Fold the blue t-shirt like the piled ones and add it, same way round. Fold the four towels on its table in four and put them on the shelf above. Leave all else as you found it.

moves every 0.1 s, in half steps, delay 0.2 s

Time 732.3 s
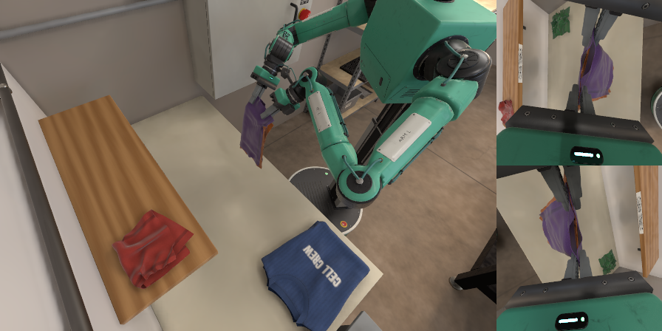C554 R511647438456578455430439462004e557632549 L522647418434575499569562537006e579620329

R498476504e504470502 L503476498e503470500
hold
hold
hold
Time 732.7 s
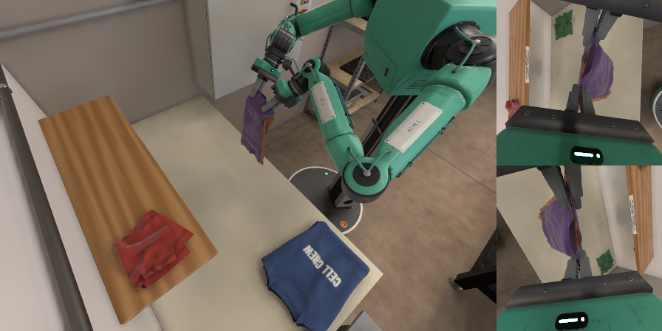C554 R511641438457578455430439462004e558626549 L522641417434575499569562537006e580614329

hold
R497494502
hold
B503501501
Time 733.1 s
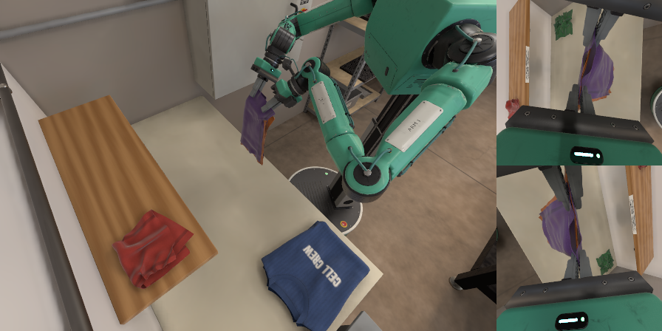C554 R511641438457578455430439462004e558626549 L522641417434575499569562537006e580615329

L503498500 B510504504
B518508507
B526512511
B533516514
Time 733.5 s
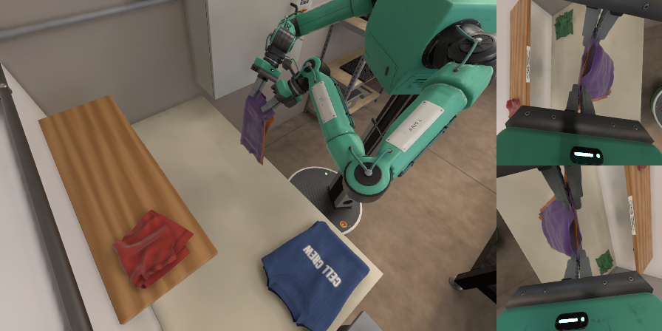C554 R510641437457578454431439462004e555626548 L521641416434575499569562537006e579615328

B540519516
B545521518
B549523520
B552524522
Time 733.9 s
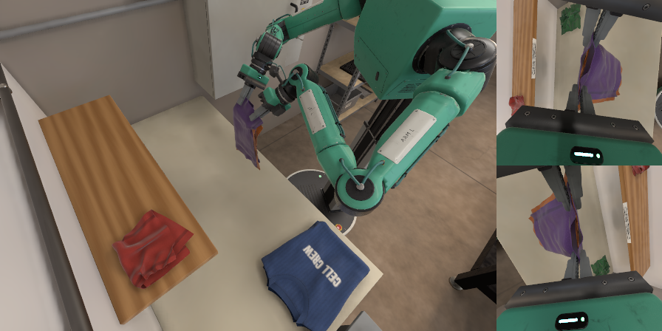C554 R497641424459578453432439459004e539626536 L509641403434575496568562540006e571615317

B554525522
B555525523
B554525522
B551524521
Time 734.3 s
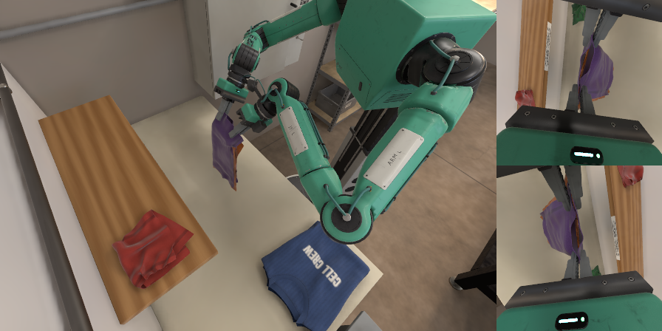C554 R479641401462578450435439455004e514626516 L492641382434575492565562544006e559615300

B548523520
B544521518
B538517516
B531514513
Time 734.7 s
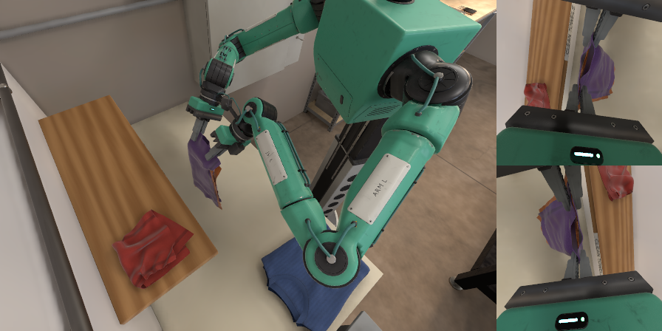C554 R460641374465578448438439450004e484626489 L474641356435575488562562549006e546615277

B523511510
B515507506
B507503503
hold
